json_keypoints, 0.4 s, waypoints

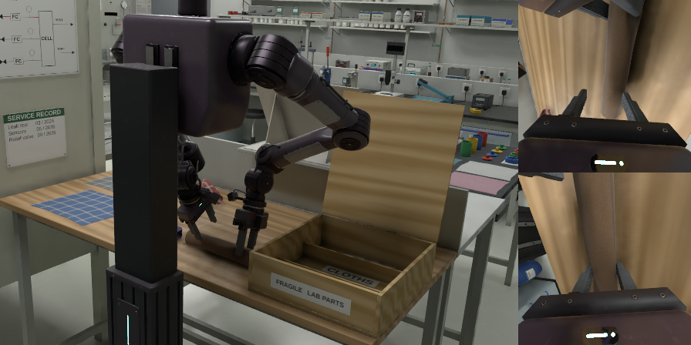R 214 -67 881, -28 0 -96, 96 0 -28, 42. L 203 73 920, 50 0 -87, -87 -1 -50, 65. Base. Camera -982 -932 1544, 79 55 -28, 58 -81 4
{"right": {"points": [247.6, -67.0, 995.9, 183.7, -67.2, 889.7, 243.6, -67.3, 872.0]}, "left": {"points": [143.4, 73.0, 1024.4, 166.2, 72.7, 899.1, 240.2, 73.1, 941.7]}, "base": [0.0, 0.0, 0.000]}

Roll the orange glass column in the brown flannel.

{"right": {"points": [215.0, -66.3, 1001.4, 178.8, -66.3, 883.1, 238.8, -66.3, 880.0]}, "left": {"points": [182.7, 70.9, 1054.9, 187.0, 70.5, 928.5, 261.5, 70.9, 956.1]}, "base": [-0.1, 0.2, 0.000]}
